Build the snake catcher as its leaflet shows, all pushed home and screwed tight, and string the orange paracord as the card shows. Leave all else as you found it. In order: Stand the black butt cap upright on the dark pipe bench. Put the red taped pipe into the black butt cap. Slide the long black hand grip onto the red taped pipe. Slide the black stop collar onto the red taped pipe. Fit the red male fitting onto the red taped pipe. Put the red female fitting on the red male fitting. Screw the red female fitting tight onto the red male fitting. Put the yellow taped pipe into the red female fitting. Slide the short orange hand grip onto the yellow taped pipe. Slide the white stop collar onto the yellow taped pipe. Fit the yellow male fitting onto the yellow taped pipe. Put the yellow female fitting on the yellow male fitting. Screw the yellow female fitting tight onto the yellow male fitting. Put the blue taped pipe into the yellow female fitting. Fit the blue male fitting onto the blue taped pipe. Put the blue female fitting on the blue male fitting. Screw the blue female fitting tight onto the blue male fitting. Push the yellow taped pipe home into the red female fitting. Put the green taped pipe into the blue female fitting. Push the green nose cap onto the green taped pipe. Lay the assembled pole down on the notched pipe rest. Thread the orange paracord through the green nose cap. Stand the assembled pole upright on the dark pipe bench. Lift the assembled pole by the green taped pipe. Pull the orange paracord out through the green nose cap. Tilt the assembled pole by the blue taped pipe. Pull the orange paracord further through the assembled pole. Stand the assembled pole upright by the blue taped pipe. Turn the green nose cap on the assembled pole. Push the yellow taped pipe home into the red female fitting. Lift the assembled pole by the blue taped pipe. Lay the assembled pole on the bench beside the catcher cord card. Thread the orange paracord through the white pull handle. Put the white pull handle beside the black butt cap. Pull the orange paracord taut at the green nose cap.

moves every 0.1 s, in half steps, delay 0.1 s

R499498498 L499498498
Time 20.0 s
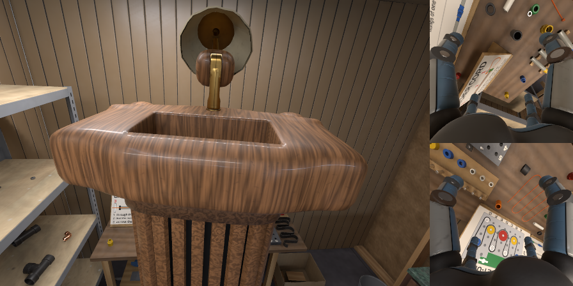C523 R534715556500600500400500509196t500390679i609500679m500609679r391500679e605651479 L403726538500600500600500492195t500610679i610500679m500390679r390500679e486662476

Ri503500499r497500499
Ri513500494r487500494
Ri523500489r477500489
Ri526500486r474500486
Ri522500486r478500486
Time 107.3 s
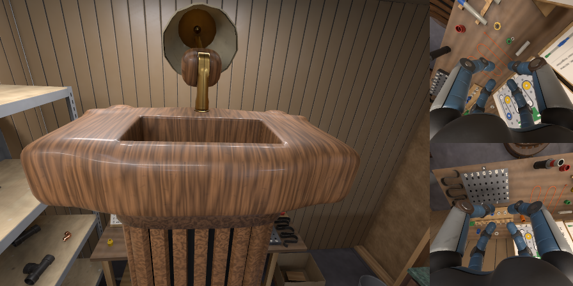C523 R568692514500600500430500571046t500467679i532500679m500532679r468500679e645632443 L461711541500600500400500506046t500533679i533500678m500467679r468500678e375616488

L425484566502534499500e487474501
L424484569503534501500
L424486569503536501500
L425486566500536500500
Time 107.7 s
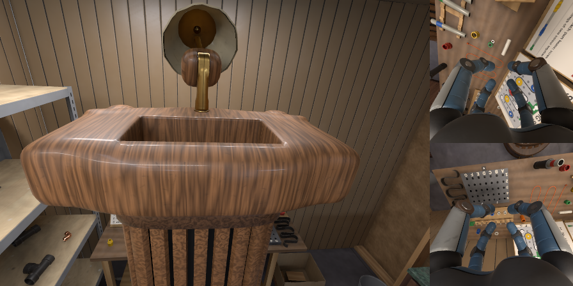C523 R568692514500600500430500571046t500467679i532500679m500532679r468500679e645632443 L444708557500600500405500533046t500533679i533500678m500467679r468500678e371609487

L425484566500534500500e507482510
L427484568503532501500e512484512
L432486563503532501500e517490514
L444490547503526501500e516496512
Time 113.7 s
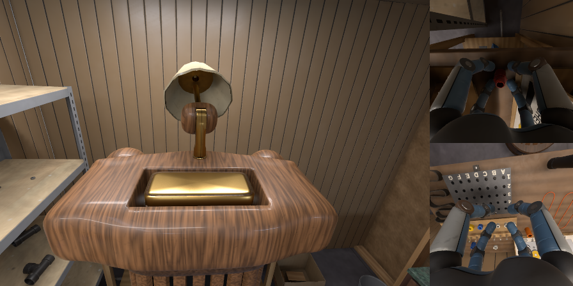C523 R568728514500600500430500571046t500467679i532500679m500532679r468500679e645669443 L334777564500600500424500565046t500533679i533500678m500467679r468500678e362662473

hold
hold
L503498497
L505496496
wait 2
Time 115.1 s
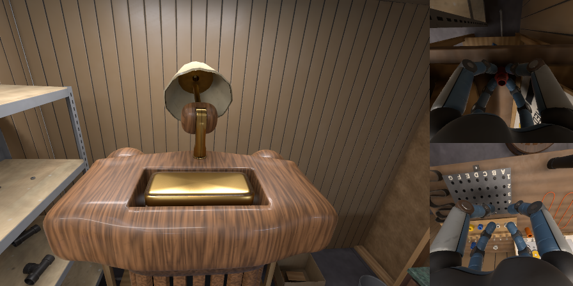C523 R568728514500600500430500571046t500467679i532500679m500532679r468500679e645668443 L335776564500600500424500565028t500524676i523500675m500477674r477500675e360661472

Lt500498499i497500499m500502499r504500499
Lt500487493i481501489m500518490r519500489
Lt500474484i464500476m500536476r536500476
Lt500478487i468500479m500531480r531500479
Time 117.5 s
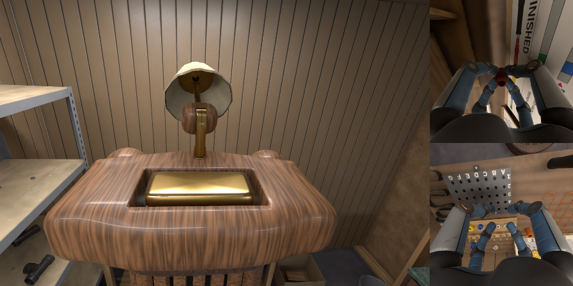C523 R568728514500600500430500571046t500467679i532500679m500532679r468500679e645669443 L373753573499600501424499565022t500522675i521500674m500481673r480500674e356647475

L602472512497500499500e538490536
L602470512e540482541
L602470512e541486539
L601470510e541490534
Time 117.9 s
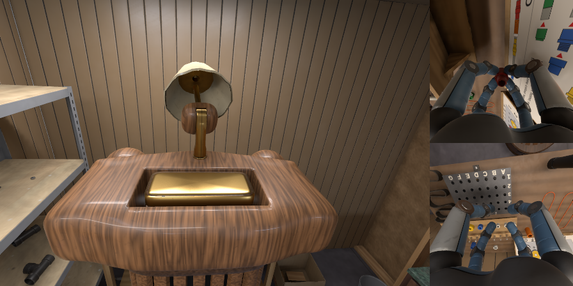C523 R568728514500600500430500571046t500467679i532500679m500532679r468500679e645669443 L396747576499600500424500565022t500522675i521500674m500481673r480500674e362644481

L601470510e547492536
L601470505e545490532
L596472485e532492523
L590472462e516492512
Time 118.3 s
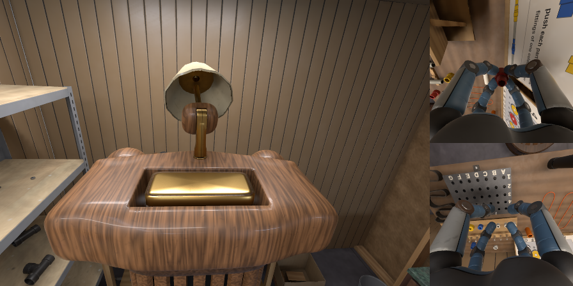C523 R568728514500600500430500571046t500467679i532500679m500532679r468500679e645669443 L419740577500600500424500565022t500522675i521500674m500481673r480500674e370641488

L581476442e501490502
L575478432m501526484r528504481
L573478428
L575478427
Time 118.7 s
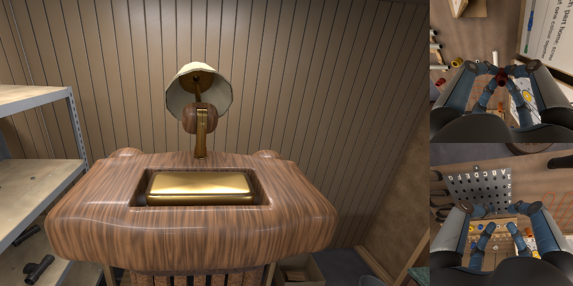C523 R568728514500600500430500571046t500467679i532500679m500532679r468500679e645669443 L437735565499600500424499565022t500522675i521500674m500481673r480500674e370638489

L575478427e510494509
L576478429e514492511
L576478429e519496513
L575478427e522498514
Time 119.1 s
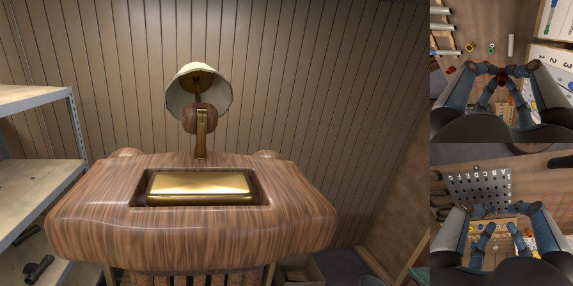C523 R568728514500600500430500571046t500467679i532500679m500532679r468500679e645669443 L454731549500600500424499565021t500522675i521500674m500481674r480501674e371636490

L575478427t500477485e528496518
L576478429
L576478429
L575478427
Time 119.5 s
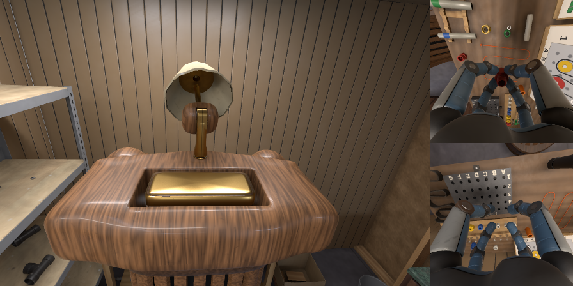C523 R568728514500600500430500571046t500467679i532500679m500532679r468500679e645668443 L471726533500600500424500565021t500522675i521500674m500481674r480501674e376635493

L573478428
L575478427e551500526
L575478427e558498527
L576478429e560498526
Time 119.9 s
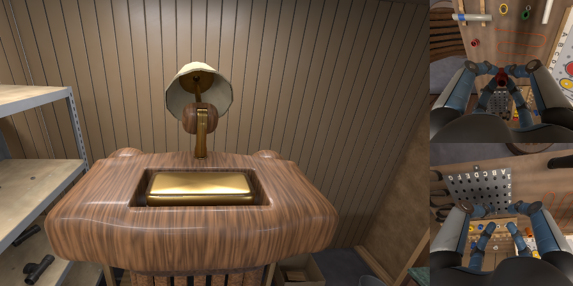C523 R568728514500600500430500571046t500467679i532500679m500532679r468500679e645669443 L488721517500600500424500565021t500522675i521500674m500481674r480501674e386636498

L575482427
L575488427
L575496427
L575504427
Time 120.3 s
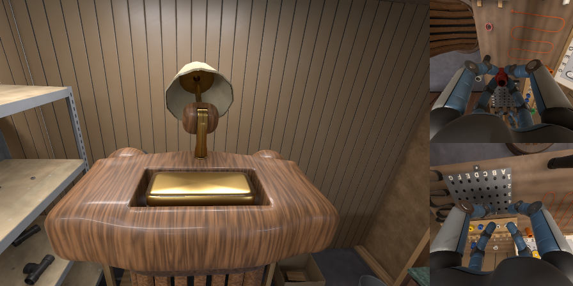C523 R568728514500600500430500571046t500467679i532500679m500532679r468500679e644669444 L506718502500600500424500565021t500522675i521500674m500481674r480501674e400636503

L572508431e581516514
L566512436e575514510
L543520454
L520524476
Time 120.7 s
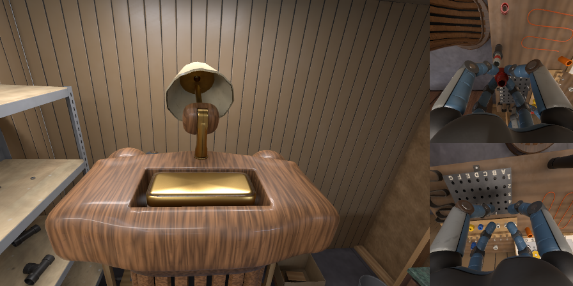C523 R568728514500600500430500571046t500467679i532500679m500532679r468500679e644669444 L521721487499600500424500565021t500522675i521500674m500481674r480500674e418640506

L503516492
hold
hold
hold
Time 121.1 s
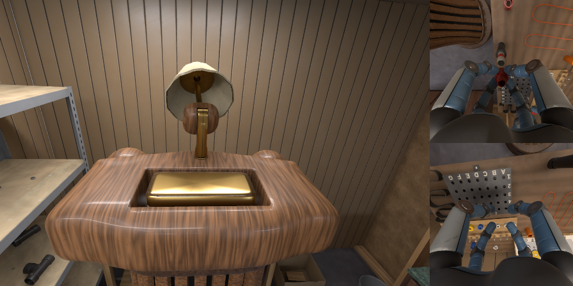C523 R568728514500600500430500571046t500467679i532500679m500532679r468500679e644669444 L522724486500600499424500565021t500522675i521500674m500481674r480501674e421642506

hold
Li469501479r528504482
hold
L495500498
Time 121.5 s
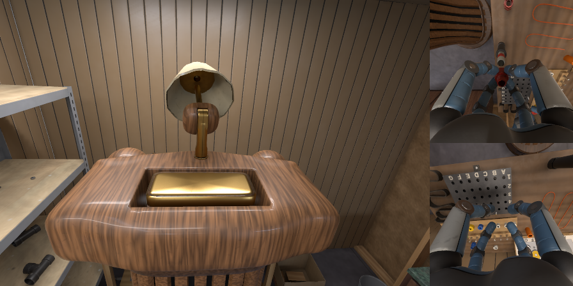C523 R568728514500600500430500571046t500467679i532500679m500532679r468500679e644669444 L523724486500600499424500565021t500522675i521500674m500481674r480501674e421642506

hold
hold
hold
hold
L495502498
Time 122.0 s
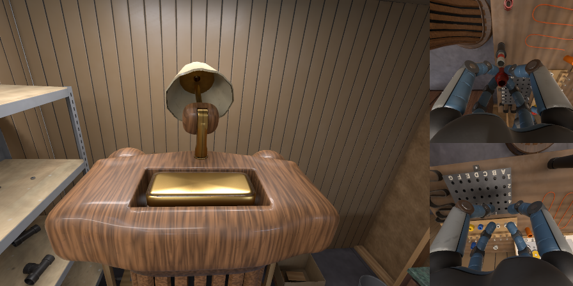C523 R568728514500600500430500571046t500467679i532500679m500532679r468500679e644669444 L522724486500600499424500565021t500522675i521500674m500481674r480501674e421643506

L489504496
L487504495
L488504497
L489504496
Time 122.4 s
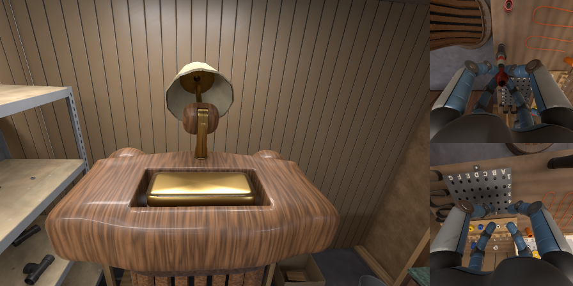C523 R568728514500600500430500571046t500467679i532500679m500532679r468500679e644669444 L520725486500600499424500565021t500522675i521500674m500481674r480501674e419643506

L491504495
L492506497
L495510498
L497510497t500476484i470501480m501525484
